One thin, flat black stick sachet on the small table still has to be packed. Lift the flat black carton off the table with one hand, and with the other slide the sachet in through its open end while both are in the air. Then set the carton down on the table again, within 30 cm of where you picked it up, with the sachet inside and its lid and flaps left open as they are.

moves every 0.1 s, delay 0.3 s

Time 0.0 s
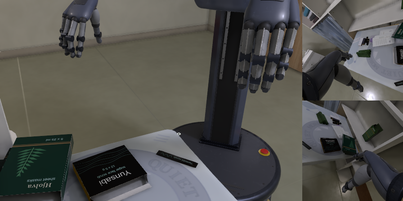C529 R459566446500600500464500407096t515488623i521606624m504606625r487607622l472604602e450541545 L542548365500600500536500593096t515512623i521394624m504394625r487393622l472396602e628525387

hold
Lm500502500
Li498500500m500519499r500511501l500502501
Li496500500m500544485r500542494l502524507
Li495500500m501556462r502564467l506554496
Lm502542456r503552448l507562468
Li498500500m502519468r502525453l504539454
Ll502513465
Lm501501493r500500493l501500485
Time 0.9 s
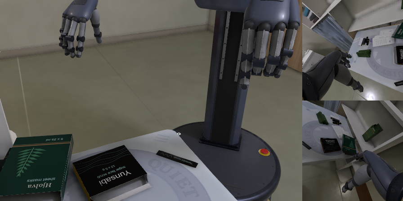C529 R459566446500600500464500407096t515488623i521606624m504606625r487607622l472604602e450541545 L542548365500600500536500593074t515512623i516395624m505452592r489456592l477449599e628525387

Rt500501500i500499500m500499500r500499500 Lt500499500i500501500m500500495r500499497l501499494
R502500493499499500500t500509501i500491501m500491500r500491500l500493504 L499502502t500491501i500509501
R505499482498497500500t500511501i500487501m500488500r500488500l500491505 L498505505t500488501i500511501
R507499473497496500500t500515501i500486501m500488500r500488500l501491504 L496508508500501501500t500486499i499515496l500500499
R509499466496495501500t500513500i500488500m500488500r500488500l501490504 L495509510501502501500t500488494i500514490
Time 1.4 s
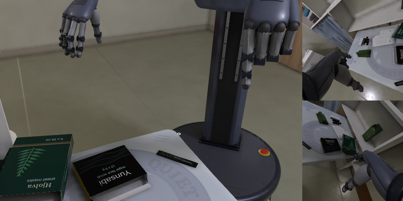C529 R459566445500600499464499407096t515490624i521603625m504604625r487604622l472603603e449540544 L542548366500600500536500593068t515510624i516398625m506456575r490460566l479461561e628526387

R510499463496495501500t500513500i500489500m500488500r500488500l500492503e485498465 L494511511501502501500t500487487i501515483
R510499460496495500500t500506500i500490500m500488500r500488500l500490502e496521460 L493513514501502502500t500488485i501511487
R511499457495494500500t500506500i500495500m500495500r500495500l500494500 L492514516t501489488i501510493
R513499456494493501500t500504500i500497500m500495500r500496500l500496500 L492515516500502501500t501494494i500503498
R513499456494493501500t500509500i500496500m500499500l500498500 L492516516501502501500t501494497i500504499
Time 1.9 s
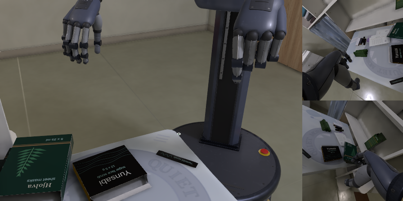C529 R464566424500600493474493404057t515510624i521581626m504582625r488582622l472585610e441539526 L538555372498600501539500592031t516486611i516423609m506456574r490460566l479461560e627530388

R512498457495494501500t500501500i500499500m500498500 L492515515501502502500t500495498i500503498l500500499
R511499457495494501500t500507499i500496499m500497499 L492515516501502502500t500499500i500502500
R511499457495494501500t500498500i500501500m500499500 L493515516501502502500t500498499i501504499
R511499457495494500500 L493515516501502502500t501492498i502510497m500500497r500500497l501500498
R512499457495494500500 L492514516501502502500t500501500i500501500m500501500r500501500l501500500
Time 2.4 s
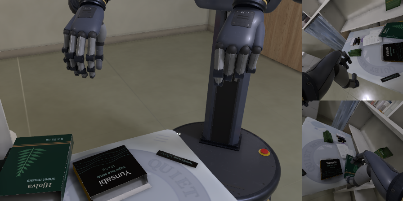C529 R470565401499599485485485402048t515516624i521578625m504580625r488580622l473582610e446552502 L534563380495600502542500591021t516478606i517429607m506456574r490460566l478461559e624535390

R511499457494494501500 L492515516501502501500t500501501i499496502m500500501r500500501
R511499457494494501500 L492515515500502501500
R511499458495494500500 L493513514500502501500l500500501
R511499459495494500500 L494511513501502501500i500499500
R510500463495494501500 L495509510e498505502
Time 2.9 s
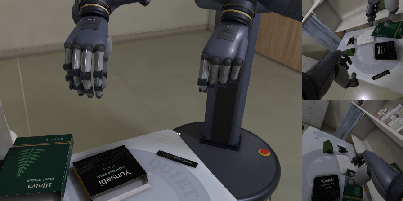C529 R477565377500597476497476403049t515515624i521579626m504579625r488580622l473582610e454556482 L529571389493600504545500589020t517478606i517429608m506457574r490460566l479461559e622542392

R507500472496496501500 L497507508500501501500e499502501
R504500482497498500500 L498505505500501501500
R501500492 L499502502
hold
hold
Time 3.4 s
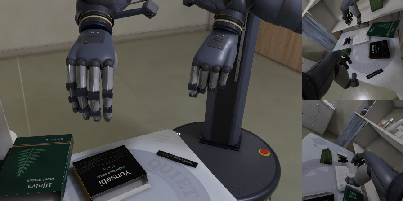C529 R481564359502595470507469405049t515515624i521579626m504579625r488580622l473582610e460554469 L527576394491599505548500588020t517478606i517428608m506456575r490460566l479461560e621544393

hold
R500501500 L500501500
R500504500e500504500 L500504500e500504500
R500510500e499510500 L500510500e500510500
R500516500e499516500 L500516500e500516500
R500520500e500520500 L500520500e500520500
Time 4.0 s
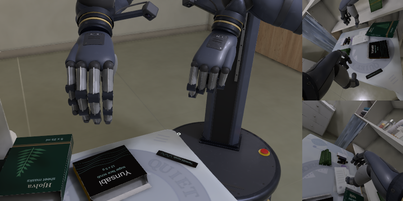C529 R481565359502595469506469405049t515515624i521579626m504579625r488580622l473582610e460555469 L527576394491599505548500588020t517478606i517428608m506456575r490460566l479461560e620545394

R500524500e501523501 L500524500e501522501
R500525500e501523501 L500525500e501523501
R500522500e500521501 L500523500e501522501
R500520501e500520500 L501521500e500520500
R501520501e500520500 L501520500e500520500
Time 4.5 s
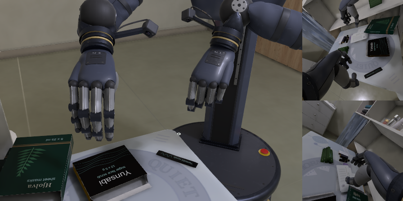C529 R481577359502595469506469405049t515515624i521579626m504579625r488580622l473582610e460566469 L527588394491599505548500588020t517478606i517428608m506456575r490460566l479461560e621556394

R500520500e500520500 L500520501e500520500
R500519500e500519500 L500518501e499519500
R500519500e500519500 L500519500e500519500
R500518500e500519500 L500518500e500519500
R500518500e500519500 L500519500e500519500
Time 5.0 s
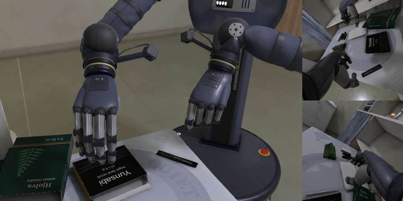C529 R481588359502595469506469405049t515515624i521579626m504579625r488580622l473582610e460578470 L527599394491599505548500588020t517478606i517428608m506456575r490460566l479461560e621567394

R501518500e500519500 L500519500e500519500
R501519500e500519500 L500518500e500519500
R500519500e500519500 L500518500e500519500
R500518500e500519500 L500518500e500519500
R500518500e500519500 L500518500e500519500
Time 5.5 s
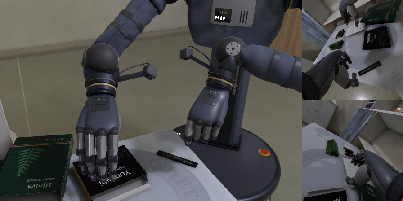C529 R481598359502595469506469405049t515515624i521579626m504579625r488580622l473582610e460588469 L527609394491599505548500588020t517478606i517428608m506456575r490460566l479461560e621578394

R500517500e499518499 L500517500e499518499
R500514500e499518498 L500514501e499517498
R500508500e499512499 L500509500e499511499
R500502500
hold
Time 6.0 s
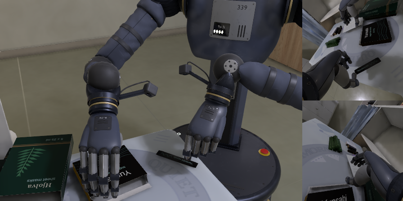C529 R481609359502595469506469405049t515515624i521579626m504579625r488580622l473582610e460599469 L527620394491599505548500588020t517478606i517428608m506456575r490460566l479461560e621588394

hold
hold
hold
R500503500 L500506501
R500505500 L500513501
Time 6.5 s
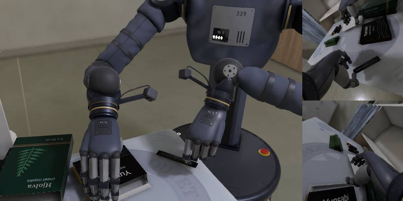C529 R481609359502595469506469405049t515515624i521579626m504579625r488580622l473582610e460599469 L527621394491599505548500588020t517478606i517428608m506456575r490460566l479461560e620589393

R500506500 L500515500
R500505500 L501513500
R500505500 L500509500
R500505500 L500506500
R500505500 L500506500
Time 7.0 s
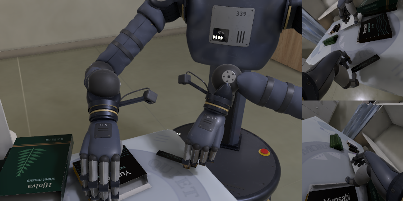C529 R481612359502595469506469405049t515515624i521579626m504579625r488580622l473582610e460600470 L527626394491599505548500588020t517478606i517428608m506456575r490460566l479461560e621592395

R500504500 L500505500
R500503500 L500503500
hold
hold
hold
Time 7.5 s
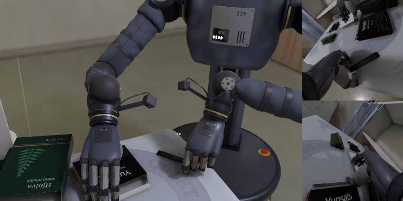C529 R481614358502595469506469405049t515515624i521579626m504579625r488580622l473582610e461601470 L527629394491599505548500588020t517478606i517429608m506456575r490460566l479461560e622593396

hold
hold
hold
hold
hold
hold
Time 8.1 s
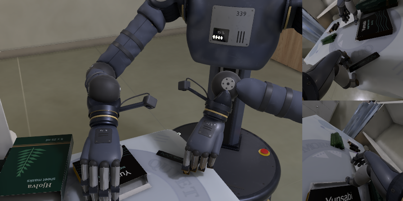C529 R481614359502595469506469405049t515515624i521579626m504579625r488580622l473582610e461601470 L527629394491599505548500588020t517478606i517429607m506456575r490460566l479461560e622593396

hold
Lt500501500
Li499499500
hold
Lt500500501
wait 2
Li499500501
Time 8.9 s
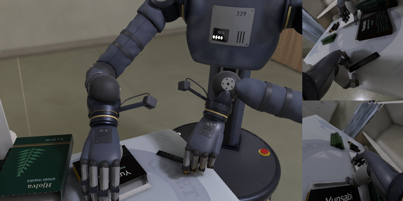C529 R481614359502595469506469405049t515515624i521579626m504579625r488580622l473582610e461601470 L527629394491599505548500588021t517478606i517428607m506456575r490460566l479461560e622593396

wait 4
R500501500 Lt501499500i500501500
R500507501 L500501501t501495500i501505500
R499512504 L500500501
R498509511 Li500505500
R497503518 Li500505500
R495500525 Lt500498500i501505500
R494500531 Lt500498500i501505500
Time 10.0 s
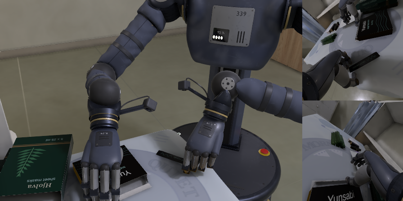C529 R481617360502595469506469405049t515515624i521579626m504579625r488580622l473582610e460603473 L527629394491599505548500588015t517474606i517433608m506456575r490460566l479461560e622593396

R494500534 Lt500497500i501505500
R494500534 Lt500496500i500505500
R494500531 Lt500496500i500505500
R495498526500499500500 Lt500496500i500505500
R496489519497498499500 Lt500496500i501505500
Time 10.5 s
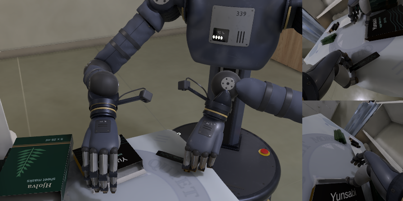C529 R478618376502595469506469405049t515515624i521579626m504579625r488580622l473582610e454604489 L527629394491599505548500588008t517471607i518439608m506456575r490460566l479461560e622593396

R496480514493496499500 Lt500496500i501505500
R492484521489495498500 Lt500496499i501505499
R487492532486495497500 Lt500496499i500505499
R484497540484495497500 Li500505499
R483498542484495497500 Lt500497500
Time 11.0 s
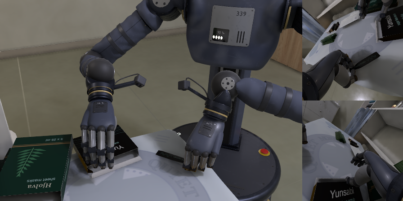C529 R475612388504592461510461408049t515515624i521579626m504579625r488580622l473582610e448599505 L527629394491599505548500588000t517465607i519446608m506456574r490460566l479461560e622593396

R485499538485495497500 Lt500496500i501504499
R486500534487496497500 Lt500495499i500501499
R485501533487496497500e482422512 L500499500t500498498i500502498
R486501534486496497500 L500496500t501496497i501505497m500500498r500500498l500500498
R485502534486496497500e490439485 L499493500m500500497r500500497
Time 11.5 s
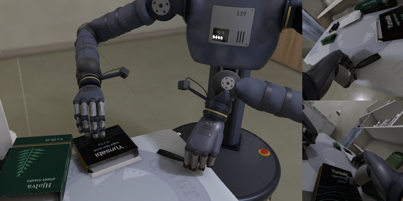C529 R467609408514577437515436425049t515515624i521579626m504579625r488580622l473582610e440574534 L527628394491599505548500588000t517463607i519449609m506456574r490460566l479461560e622593396

R487507529485495496500e498484495 L499491501t501495498m500500497l501500497
R489512524484495495500e505526511 L498489501i501505497m500500497r500500497
R492518517484495495500e512554520 L495483503m500500497r500500497l501499497
R495521510485494495500e517564517 L493476504m500500497
R498524507485494494500 L493473504m500500497r500500497l500500498
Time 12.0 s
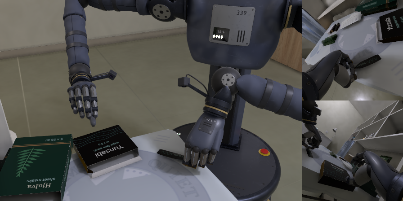C529 R460610424524555420515417447049t515515624i521579626m504579625r488580622l473582610e436555534 L527626395491599505548500588000t517463607i520449608m506456572r490460564l479461557e620592395

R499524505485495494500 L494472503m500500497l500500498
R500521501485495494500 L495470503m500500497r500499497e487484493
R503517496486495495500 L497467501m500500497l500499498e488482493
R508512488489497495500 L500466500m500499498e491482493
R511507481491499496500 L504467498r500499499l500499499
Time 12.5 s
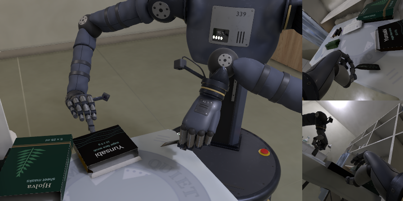C529 R459621429537526411510404476049t515515624i521579626m504579625r488580622l473582610e447587536 L523612397491599505548500588000t518463607i520449609m506456567r490460560l479460554e613585392

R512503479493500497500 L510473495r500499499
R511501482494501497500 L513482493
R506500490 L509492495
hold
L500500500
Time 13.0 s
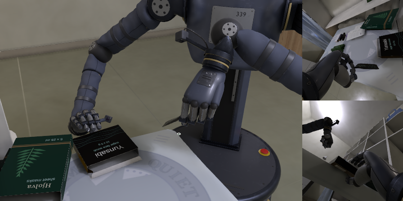C529 R464625420542504409501400496049t515515624i521579626m504579625r488580622l473582610e455604525 L526594395491599505548500588000t519463607i520448609m506455564r490458557l478459552e613577388

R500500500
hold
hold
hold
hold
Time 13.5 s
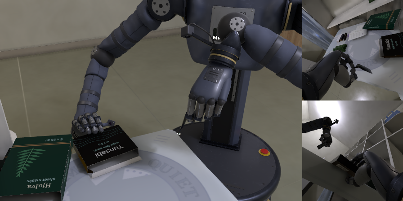C529 R465625419541504409501400496049t515515624i521579626m504579625r488580622l473582610e455605525 L527594394491599505548500588000t519463607i520448609m506455564r490458557l478459552e614577388

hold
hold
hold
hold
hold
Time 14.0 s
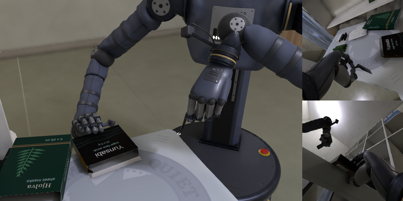C529 R465625419541504409501400496049t515515624i521579626m504579625r488580622l473582610e455605525 L527594394491599505548500588000t519463607i520448609m506455564r490458557l478459552e614577388

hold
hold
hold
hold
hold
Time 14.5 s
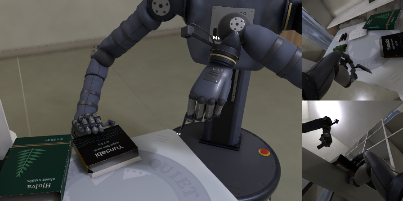C529 R465625419541504409501400496049t515515624i521579626m504579625r488580622l473582610e455605525 L527594394491599505548500588000t519463607i520448609m506455564r490458557l478459552e614577388

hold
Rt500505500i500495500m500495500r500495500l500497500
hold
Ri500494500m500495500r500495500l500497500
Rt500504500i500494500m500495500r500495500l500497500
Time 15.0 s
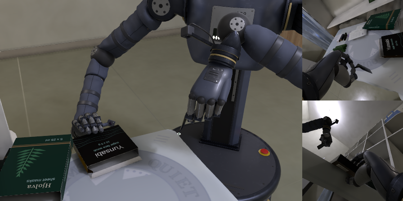C529 R465625419541504409501400496049t515515624i521579626m504579625r488580622l473582610e455605525 L527594394491599505548500588000t519463607i520448609m506455564r490458557l478459552e614577388

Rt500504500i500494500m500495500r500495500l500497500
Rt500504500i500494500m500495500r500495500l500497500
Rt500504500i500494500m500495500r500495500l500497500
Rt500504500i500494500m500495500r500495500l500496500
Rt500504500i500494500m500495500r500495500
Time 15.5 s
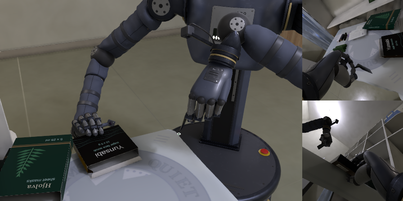C529 R465625419541504409501400496032t515522624i521568626m504570625r488571622l472577610e455605525 L527594394491599505548500588000t519463607i520448609m506455564r490458557l478459552e614577388

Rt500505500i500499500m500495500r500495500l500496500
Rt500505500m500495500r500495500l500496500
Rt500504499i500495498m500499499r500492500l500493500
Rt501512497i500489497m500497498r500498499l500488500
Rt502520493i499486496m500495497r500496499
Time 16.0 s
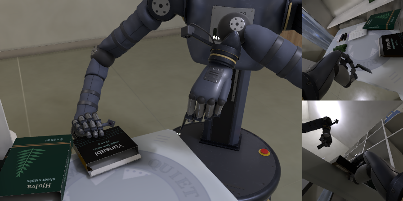C529 R465625419541504409501400496023t515526625i521564626m504564626r488564622l472572610e455605525 L527594394491599505548500588000t519463607i520448609m506455564r490458557l478459552e614577388

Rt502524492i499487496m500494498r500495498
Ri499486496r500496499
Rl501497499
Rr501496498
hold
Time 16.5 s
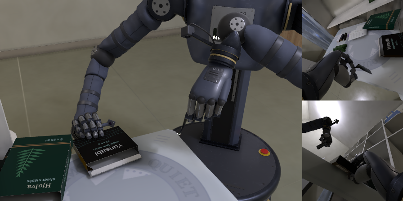C529 R465624419541504409501400497020t515528624i521562626m504563625r487562622l472561610e455605525 L527594394491599505548500588000t519463607i520448609m506455564r490458557l478459552e614577388

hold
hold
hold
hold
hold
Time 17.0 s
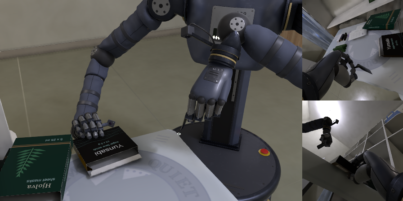C529 R465624419541504409502400497020t515528624i521562626m504563625r487562621l472560609e455605525 L527594394491599505548500588000t519462606i520447610m506455564r490458557l478459552e614577388

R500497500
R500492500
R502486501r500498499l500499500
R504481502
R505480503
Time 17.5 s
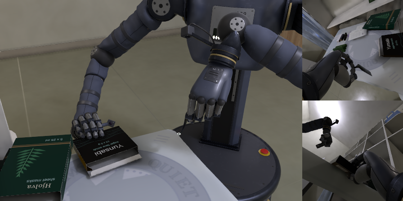C529 R465624419541504409501400496019t516528624i521562626m504562625r488561621l472559609e454604526 L527594394491599505548500588000t519462606i520447610m506455564r490458557l478459552e614577388

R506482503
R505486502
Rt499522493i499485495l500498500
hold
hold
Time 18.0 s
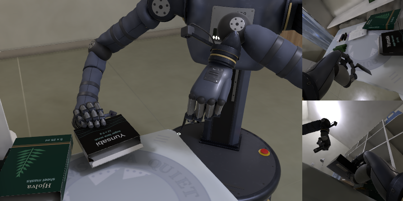C529 R467614420541504409501400496019t517528624i521563626m504563625r487561621l472559609e452599530 L527594394491599505548500588000t519462606i520447610m506455564r490458557l478459552e614577388

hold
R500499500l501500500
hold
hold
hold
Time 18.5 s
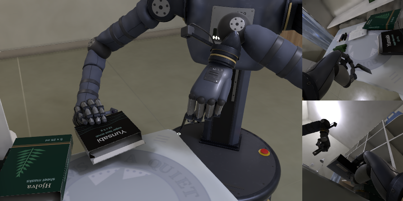C529 R467614420541504409501400496019t516528624i520563626m504562625r487561621l472559610e452599530 L527594394491599505548500588000t518462606i520447610m506455564r490458557l478459552e614577388

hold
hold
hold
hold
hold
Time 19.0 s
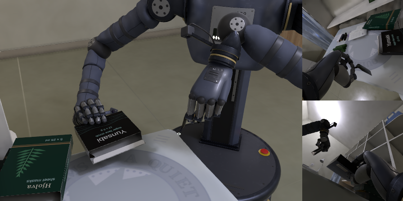C529 R467613420541504409501400496019t516528624i520563626m504562625r487561621l472559610e452599530 L527594394491599505548500588000t517462606i520448609m506455564r490458557l478459552e614577388

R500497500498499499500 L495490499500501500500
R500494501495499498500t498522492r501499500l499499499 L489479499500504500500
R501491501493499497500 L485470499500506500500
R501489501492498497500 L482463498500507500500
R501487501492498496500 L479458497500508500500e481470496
